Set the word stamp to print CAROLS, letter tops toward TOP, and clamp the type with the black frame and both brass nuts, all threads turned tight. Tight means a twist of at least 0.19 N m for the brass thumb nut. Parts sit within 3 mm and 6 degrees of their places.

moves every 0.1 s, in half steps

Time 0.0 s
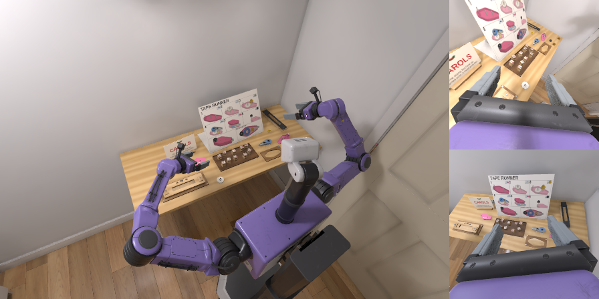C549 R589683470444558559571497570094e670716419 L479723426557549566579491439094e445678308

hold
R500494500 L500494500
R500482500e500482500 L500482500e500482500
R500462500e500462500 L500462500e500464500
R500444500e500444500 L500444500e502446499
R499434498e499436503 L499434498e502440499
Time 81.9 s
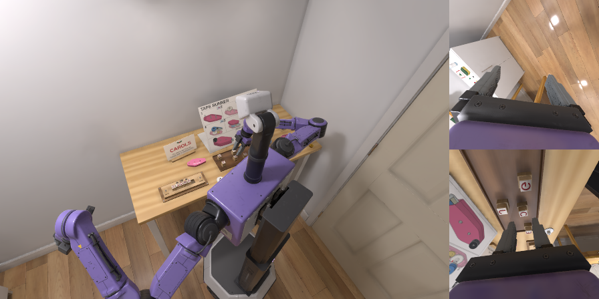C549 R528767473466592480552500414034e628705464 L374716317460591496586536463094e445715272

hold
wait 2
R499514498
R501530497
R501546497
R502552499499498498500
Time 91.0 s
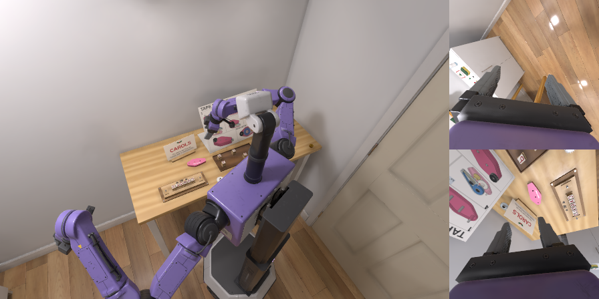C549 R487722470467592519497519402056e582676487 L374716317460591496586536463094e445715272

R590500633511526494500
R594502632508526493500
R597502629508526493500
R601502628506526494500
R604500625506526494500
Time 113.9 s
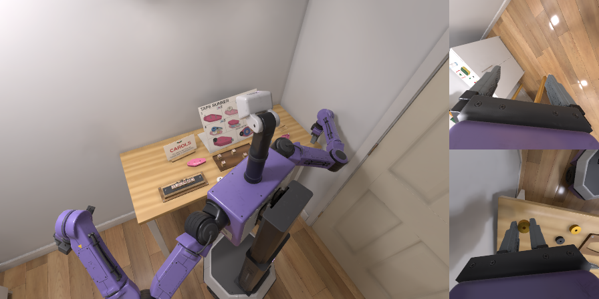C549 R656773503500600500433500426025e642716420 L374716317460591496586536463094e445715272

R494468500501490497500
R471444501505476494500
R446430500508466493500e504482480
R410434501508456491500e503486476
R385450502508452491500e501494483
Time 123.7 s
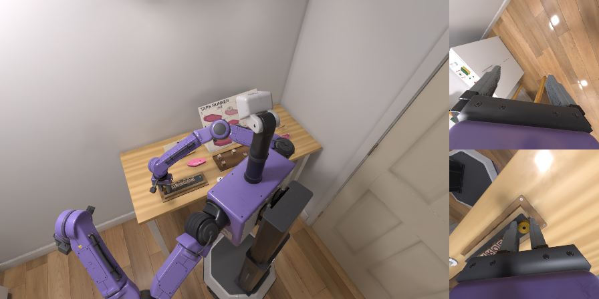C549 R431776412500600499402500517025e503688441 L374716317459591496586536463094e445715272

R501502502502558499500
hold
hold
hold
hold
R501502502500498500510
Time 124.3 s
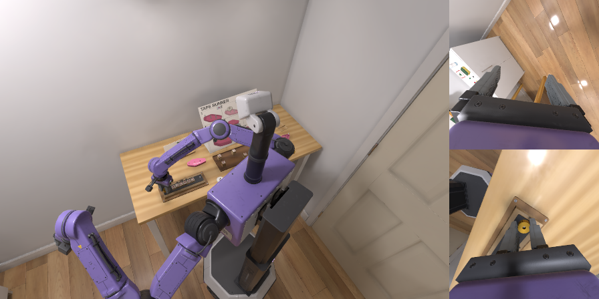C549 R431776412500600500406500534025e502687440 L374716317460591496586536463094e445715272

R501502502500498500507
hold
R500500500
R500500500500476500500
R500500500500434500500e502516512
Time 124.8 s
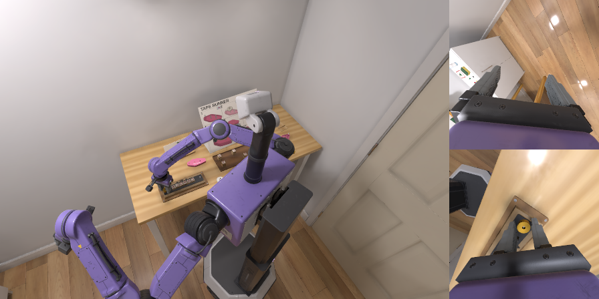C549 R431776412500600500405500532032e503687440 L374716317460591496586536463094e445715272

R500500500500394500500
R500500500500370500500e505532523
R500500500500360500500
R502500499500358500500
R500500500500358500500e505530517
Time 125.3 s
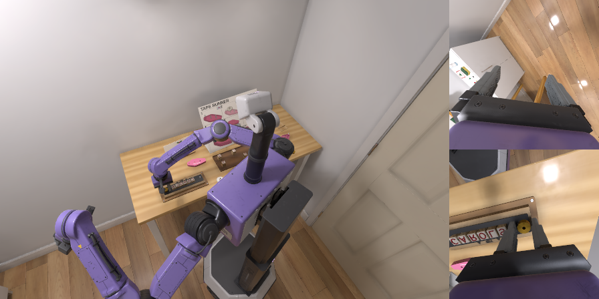C549 R431776412500600500412500452032e503693444 L374716317460591496586536463094e445715272

R500498500500358500500
R500500500500358500500
R501500502500358500500e504530513
R501500502500358500500
R500500500500358500500e506534511
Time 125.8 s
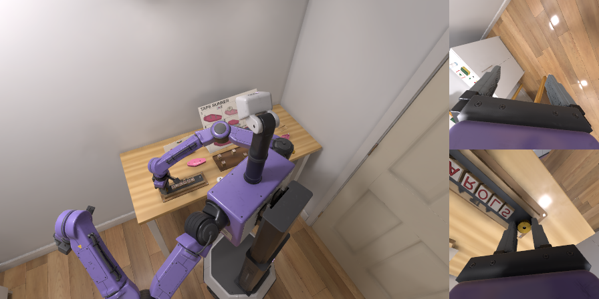C549 R431776412500600500491500400032e504698447 L374716317460591496586536463094e445716272

R500498500500358500500
R500500500500358500500e507530508
R500500500500358500500
R500500500500356500500e506528505
R500500500500356500500
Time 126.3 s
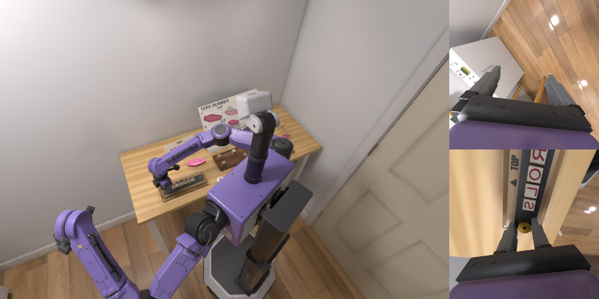C549 R431776412500600499578499437032e505704448 L374716317460591496586536463094e445715272

R502500499500356500500e503528501
R500500500500358500500
R500500500501358502500e503526501
R501500502501358502500
R502500499500358500500e507526502
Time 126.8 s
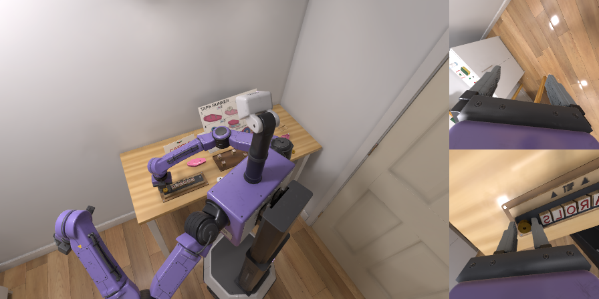C549 R431776412500600500595500531032e505709448 L374716317460591496586536463094e445715272

R501500502500358500500
R500500500500358500500e503526497
R500500500500358500500
R502500499500356500500e503524497
R500500500500356500500
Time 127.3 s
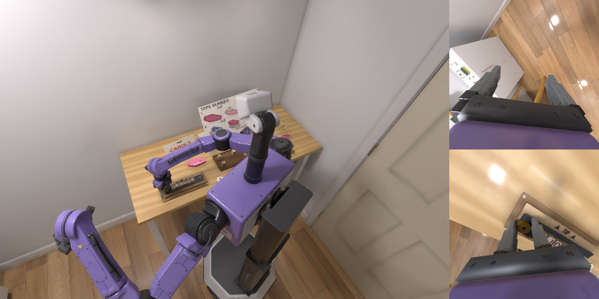C549 R431776412500600500528500596032e506713448 L374716317460591496586536463094e445715272

R500500500500356500500
R500500500500382500500e503516497
R500500500500424500500
hold
hold
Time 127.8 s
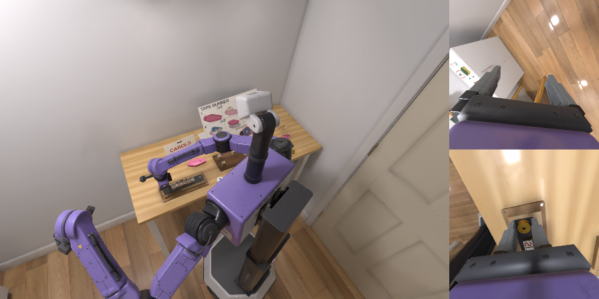C549 R431776412500600500457500590032e507716447 L374716317460591496586536463094e445715272

R500500500500496500468
hold
hold
R501500502
R501500502500524500500
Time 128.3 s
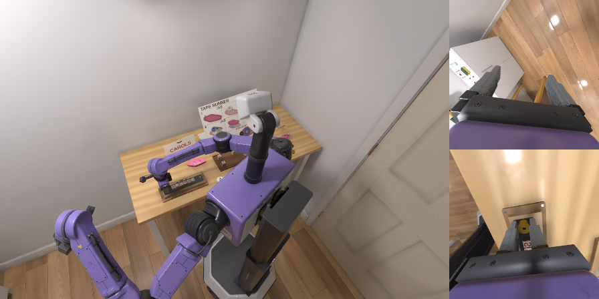C549 R431776412500600500456500590025e507716447 L374716317460591496586536463094e445715272

R501500502500568500500
R501500502500608500500e499486504
R501500502501632502500
R501500502501640502500e500484506
R501500502501644502500
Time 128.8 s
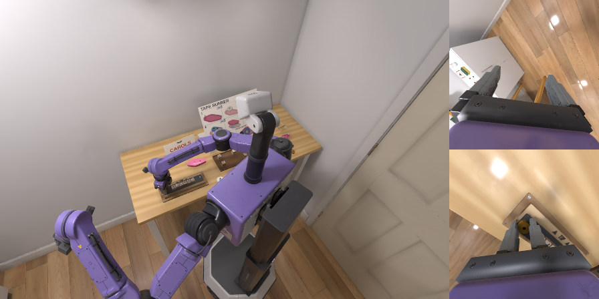C549 R431776412500600500529500596025e506713448 L374716317460591496586536463094e445715272

R501500502500646500500e499484503
R501500502500646500500
R500500500500644500500e498480501
R500500500500644500500
R500500500500644500500e495480497
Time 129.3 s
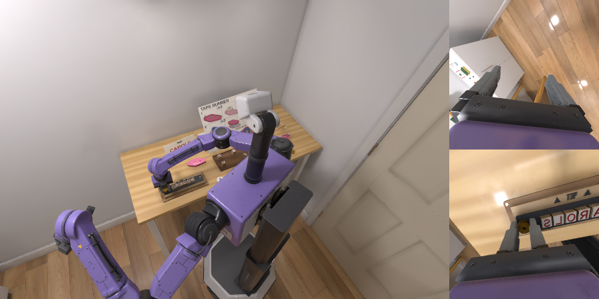C549 R431776412500600500596500528025e506709448 L374716317460591496586536463094e445715272

R500500500500646500500
R500500500500646500500e497480499
R500500500500644500500
R500500500500644500500e497476497
R500500500500644500500
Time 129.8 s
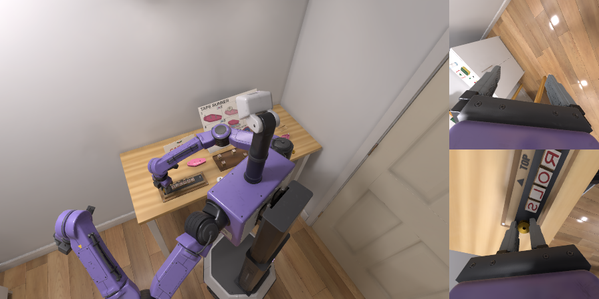C549 R431776412500600500576500434025e505704448 L374716317460591496586536463094e445715272

R500500500500646500500e496474495
R500500500500644500500
R498500501500644500500e498476494
R498500501500644500500
R498500501500646500500e500476494
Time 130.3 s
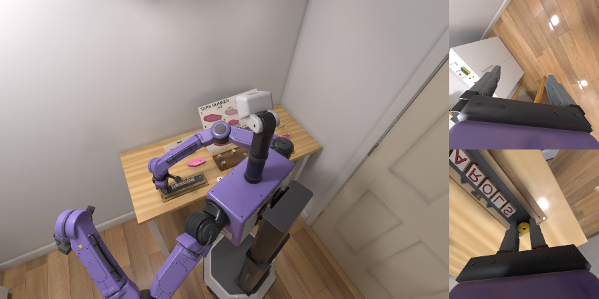C549 R431776412500600500486500401025e504699446 L374716317459591496586536463094e445715272

R499500503500646500500
R499500503501644502500
R499500503500644500500e495468485
R499500503502644499500e497474484
R499500503500644500500
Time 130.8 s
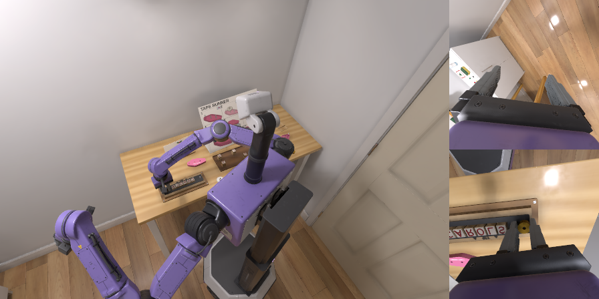C549 R431776412500600499409500458025e503693444 L374716317460591496586536463094e445715272

R499500503502644499500
R499500503502644499500e497470476
R501500502502622499500
R501500502503580501500
hold
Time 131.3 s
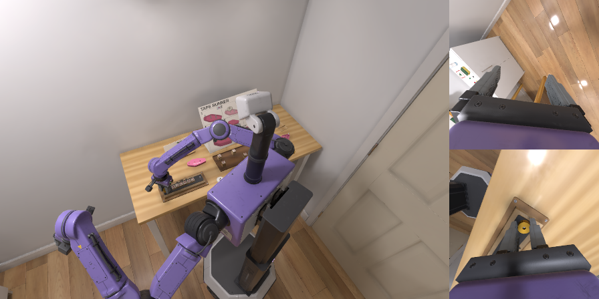C549 R431776412500600500407500538025e502688440 L374716317460591496586536463094e445715272

hold
hold
R501500502500500500500
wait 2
R501500502500500500510
R501500502500500500507
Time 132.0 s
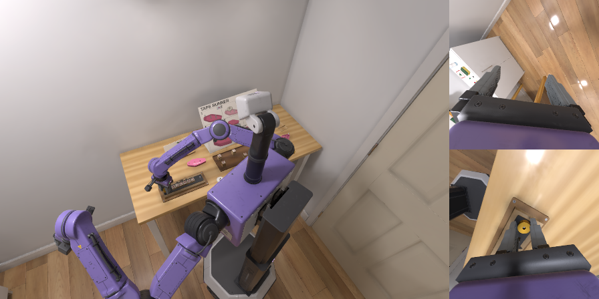C549 R431776412500600500408500540036e502687440 L374716317460591496586536463094e445715272

R500500500500492500500
R500498500500456500500e501512510
R500498500500412500500
R500500500500378500500e505528523
R500500500500362500500
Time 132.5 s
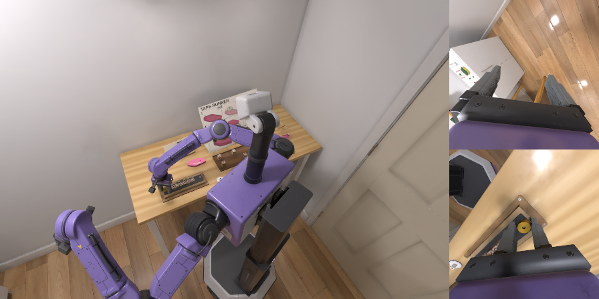C549 R431776412500600500400500505032e503689442 L374716317460591496586536463094e445715272

R500500500500358500500
R500500500500356500500e503530518
R500500500500356500500
R501500502500356500500e506532519
R501500502500356500500
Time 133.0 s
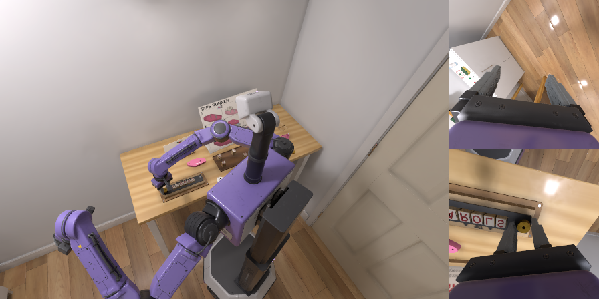C549 R431776412500600500441500419032e503695445 L374716317460591496586536463094e445715272

R503500501500356500500e507536515
R500500500500356500500
R500500500500354500500
R500500500500356500500e504530507
R500500500500356500500
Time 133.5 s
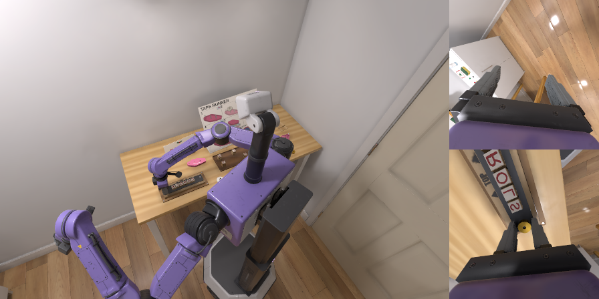C549 R431776412500600500536500407032e504701447 L374716317460591496586536463094e445715272

R500500500500356500500e503530503
R500500500502354499500
R500500500500356500500e508528504
R502500499500356500500
R503500501500356500500e506528505
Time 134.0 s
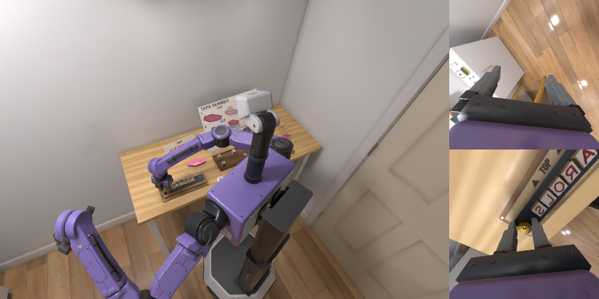C549 R431776412500600500598500479032e505707448 L374716317460591496586536463094e445715272

R500498500500356500500
R500500500500356500500e506528500
R500500500501356502500
R500500500500354500500
R501500502500354500500e504520499
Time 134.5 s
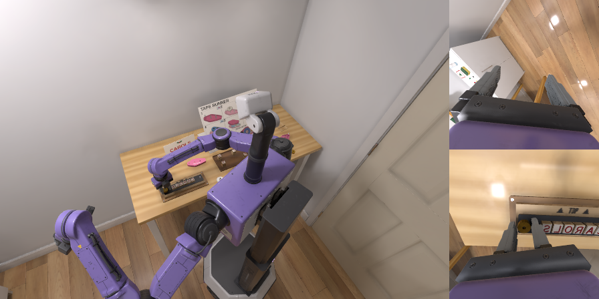C549 R431776412500600500571500571032e506711448 L374716317460591496586536463094e445715272

R501500502500356500500
R500500500500356500500e506524498
R500500500500356500500
R500500500500362500500e505522496
R500500500500400500500
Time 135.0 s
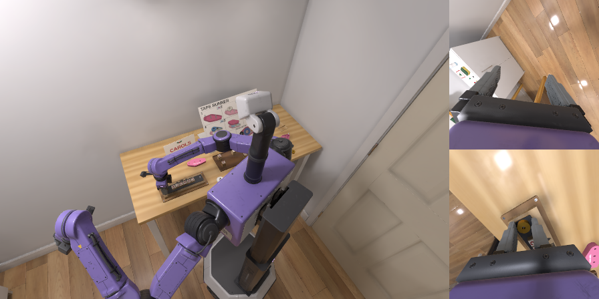C549 R431776412500600500480500598032e506715447 L374716317460591496586536463094e445715272

R500500500500442500500
hold
R500498500500494500468
hold
R501500502
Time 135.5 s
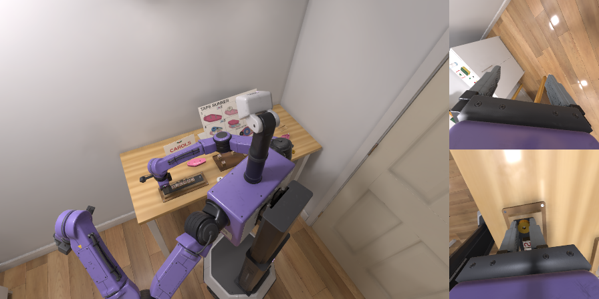C549 R431776412500600500456500590024e507716447 L374716317460591496586536463094e445715272

hold
R501500502500508500500
R501500502500544500500
R501500502500588500500e499490503
R501500502500622500500
R501500502500638500500e499486504
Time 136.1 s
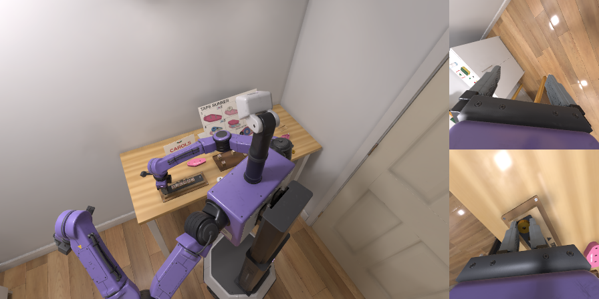C549 R431776412500600500500500600024e506714447 L374716317460591496586536463094e445715272

R501500502500642500500
R501500502501644502500e497486503
R501500502501644502500
R501500502501646502500
R500500500500646500500e496480499
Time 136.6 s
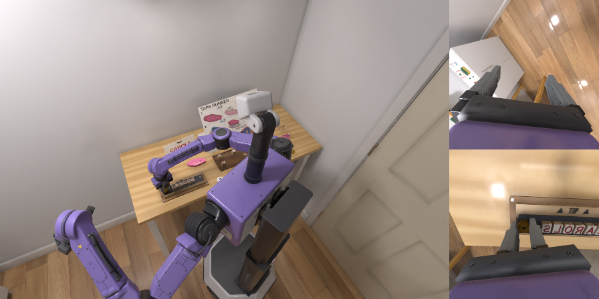C549 R431776412500600500584500555024e506711448 L374716317460591496586536463094e445715272

R500500500500646500500
R500500500500644500500
R500500500500644500500e495476497
R500500500500644500500
R500500500500644500500e497480499
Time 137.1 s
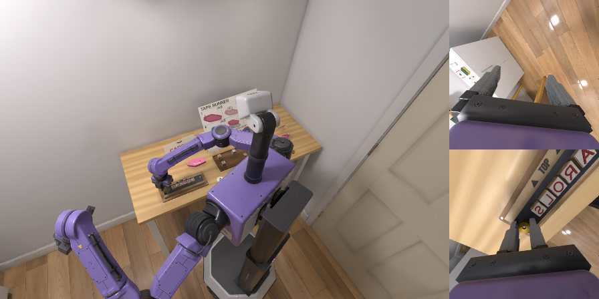C549 R431776412500600500591500460024e505706448 L374716317460591496586536463094e445715272

R500500500500644500500
R500500500500644500500e497480497
R500500500500646500500
R500500500500646500500
R500500500500646500500e496470493
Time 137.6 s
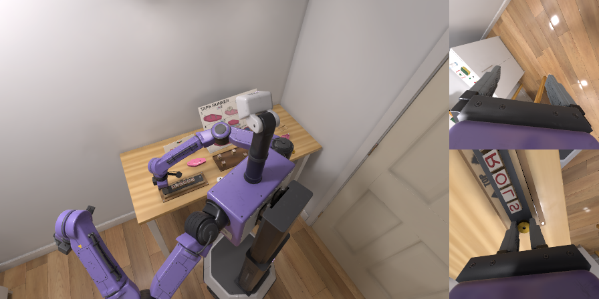C549 R431776412500600500516500401024e504701447 L374716317460591496586536463094e445715272

R498500501500644500500
R499500503500644500500e498476492
R499500503500644500500
R499500503500644500500e496474489
R499500503500644500500
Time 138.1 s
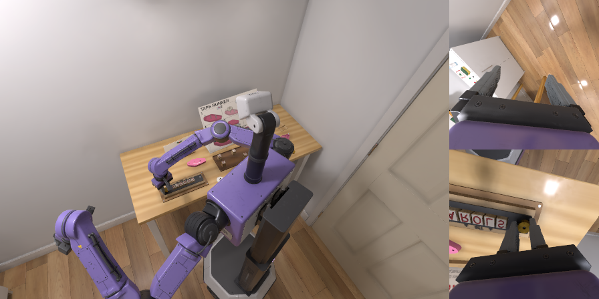C549 R431776412500600499426500433024e503695445 L374716317459591496586536463094e445715272

R499500503502646499500e497474484
R499500503502646499500
R501500502502646499500
R501500502502638499500e498470480
R501500502502600499500
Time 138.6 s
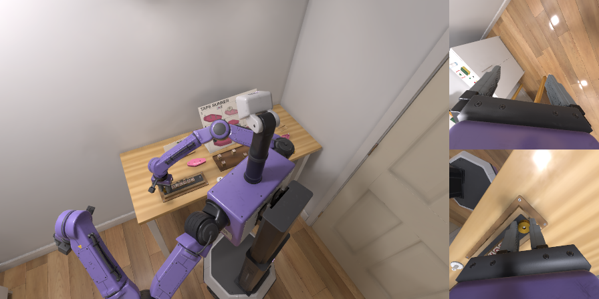C549 R431776412500600499403500525024e503689441 L374716317460591496586536463094e445715272

hold
R501500502500522500500
hold
hold
hold
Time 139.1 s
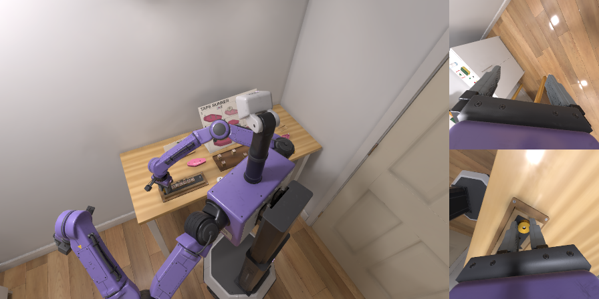C549 R431776412500600500409500540024e502688440 L374716317460591496586536463094e445715272

R501500502500500500510
R501500502500500500507
hold
hold
R499500498500476500500
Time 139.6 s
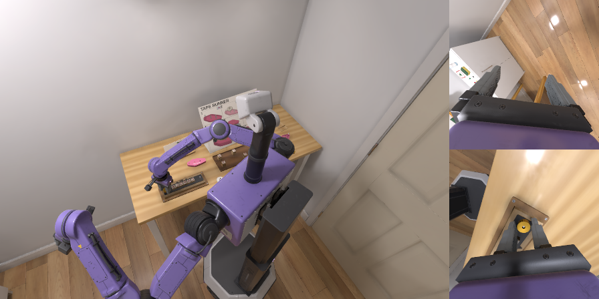C549 R431776412500600500408500540031e503688441 L374716317460591496586536463094e445715272

R500500500500432500500
R500500500500392500500e503522516
R501500502500368500500
R502500499500358500500e508532525
R500500500500356500500
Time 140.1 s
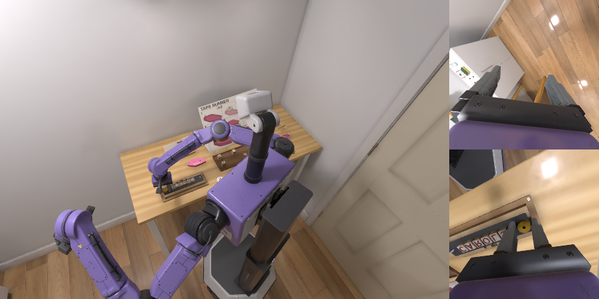C549 R431776412500600500406500466031e503691443 L374716317460591496586536463094e445715272

R500500500500356500500
R500500500500356500500e505532515
R500500500500356500500
R500500500500356500500
R501498502500356500500e506532513
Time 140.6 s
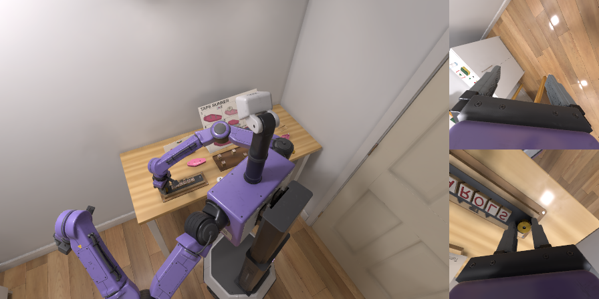C549 R431776412500600500477500403031e504697446 L374716317460591496586536463094e445716272

R500500500500356500500
R500500500500356500500
R501500502500356500500e507528508
R501500502500356500500
R502500499500356500500e506530506
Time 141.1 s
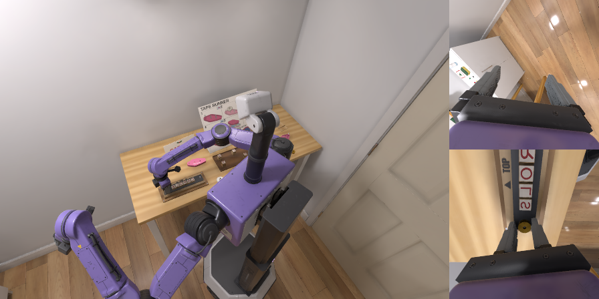C549 R431776412500600500569500427031e505703448 L374716317460591496586536463094e445715272

R500500500500356500500
R500502500500354500500e508528504
R500500500500354500500
R500500500500356500500e504526501
R500500500500356500500
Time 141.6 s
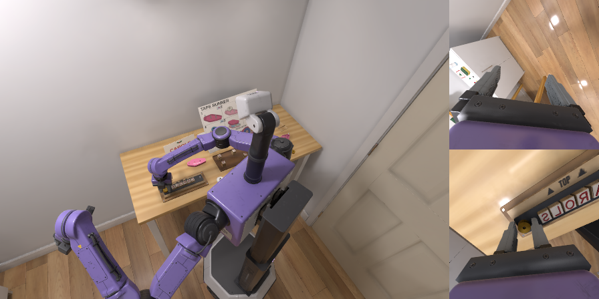C549 R431776412500600500598500519031e505708448 L374716317460591496586536463094e445715272

R500500500500356500500e506524500
R500500500500356500500
R502500499500356500500e506522500
R501500502501356502500
R500500500500354500500e508524500
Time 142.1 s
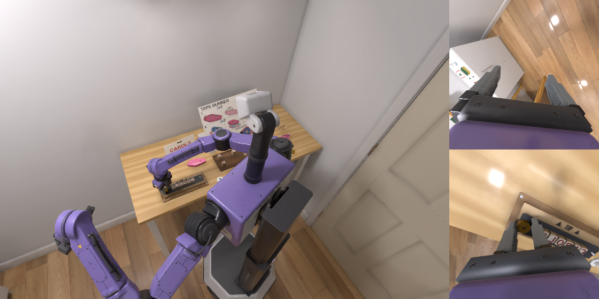C549 R431776412500600500538500593031e506712448 L374716317460591496586536463094e445715272

R500500500500354500500
R500500500500356500500e503524495
R500500500500380500500
R500500500500422500500
hold
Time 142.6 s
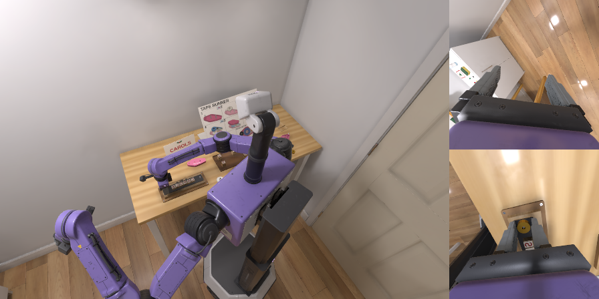C549 R431776412500600500458500591031e507716447 L374716317460591496586536463094e445715272

hold
R500500500500498500469
hold
hold
R501500502
R501500502500524500500
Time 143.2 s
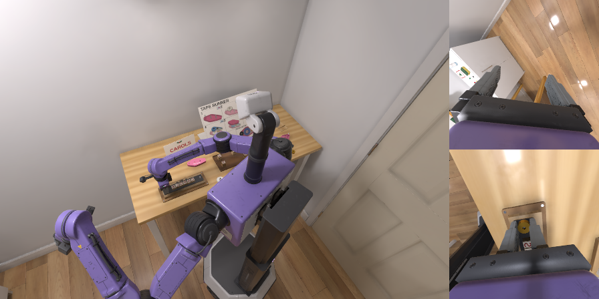C549 R431776412500600500456500590025e507716447 L374716317460591496586536463094e445715272

R501500502500566500500e501496502
R501500502500606500500
R501500502500632500500e499484504
R501500502500640500500
R501500502500644500500e497482503
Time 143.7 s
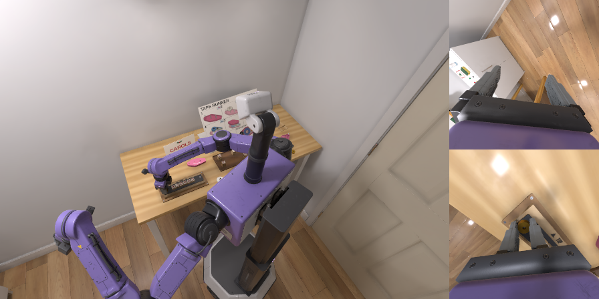C549 R431776412500600500519500598025e506714448 L374716317460591496586536463094e445715272

R501500502501644502500
R501500502501646502500e497484503
R501500502501644502500
R500500500500646500500e498482501
R500500500500644500500
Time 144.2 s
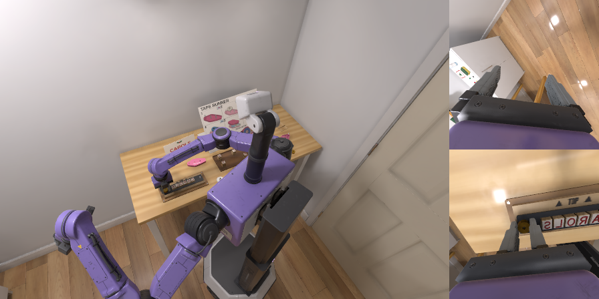C549 R431776412500600500593500537025e506710448 L374716317460591496586536463094e445715272

R500500500500646500500e495480497
R500500500500644500500
R500500500500644500500e497478499
R500500500500644500500
R500500500500646500500e497478497
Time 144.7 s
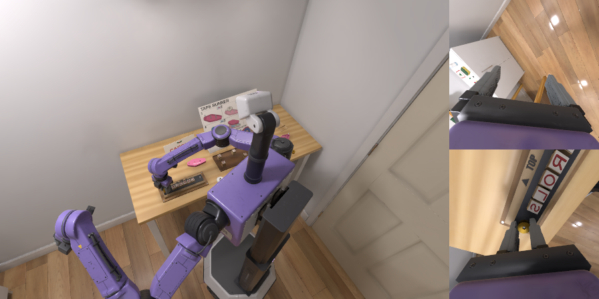C549 R431776412500600500582500442025e505705448 L374716317460591496586536463094e445715272

R500500500500646500500
R500500500500644500500e496474495
R500500500500644500500
R498500501500644500500e495472491
R499500503500644500500e495476491
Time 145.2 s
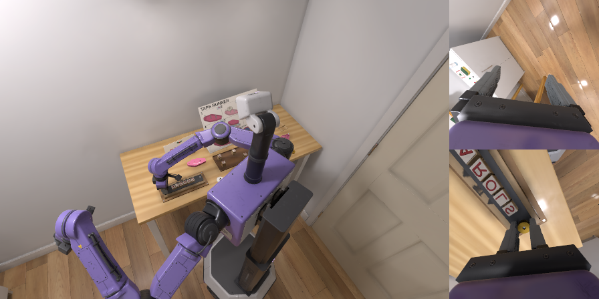C549 R431776412500600500496500400025e504699447 L374716317460591496586536463094e445716272

R499500503500644500500 L500500500
R499500503500644500500e497474490
R499500503500646500500
R499500503502646499500e498474486
R499500503502646499500
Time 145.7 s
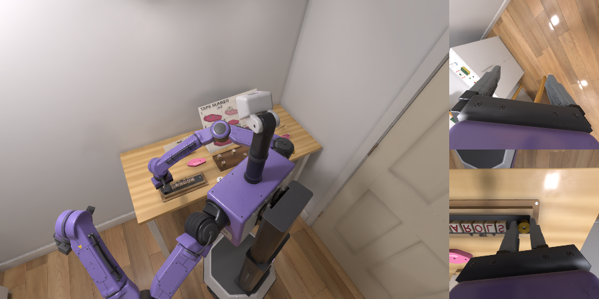C549 R431776412500600499414500449025e503694444 L374716317460591496586536463094e445715272

R499500503502644499500
R501500502502644499500e496472480
R501500502502620499500
R501500502502578499500
hold
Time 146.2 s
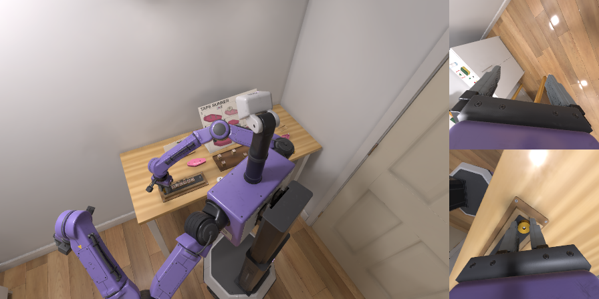C549 R431776412500600500406500535025e503689441 L374716317460591496586536463094e445715272

hold
hold
hold
R501500502501500502510
R501500502501500502507
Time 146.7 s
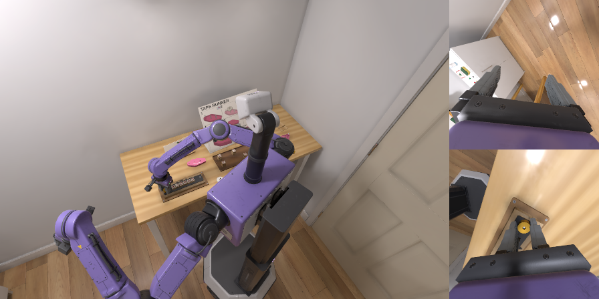C549 R431776412500600500408500540036e503689441 L374716317460591496586536463094e445715272

R501500502500494500500
R500500500500456500500
R500500500500414500500
R500500500500378500500e503524518
R500500500500362500500
